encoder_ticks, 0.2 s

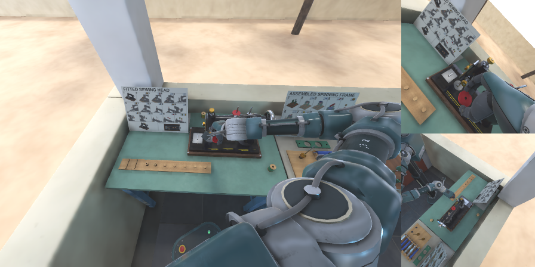R joints 52 81 -82 129 27 -60 81, 427 -285 234, 0 0 -100, 98 -21 0, 33, tips 15 23 124, 24 71 126, 6 70 125, -10 42 57, -22 42 52. Torso joints 840. Base. Head -27 53. Camera 118 -39 793, 53 -27 -80, -46 -89 0
2645,2972,1114,3520,2358,1369,2966,33,15,23,124,24,71,126,6,70,125,-10,42,57,-22,42,52,840,0,0,2048,1739,2652

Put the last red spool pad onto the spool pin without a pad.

2684,3031,1161,3527,2454,1318,2972,18,15,27,123,23,68,125,6,69,125,-10,42,59,-21,41,54,840,0,0,2048,1739,2652
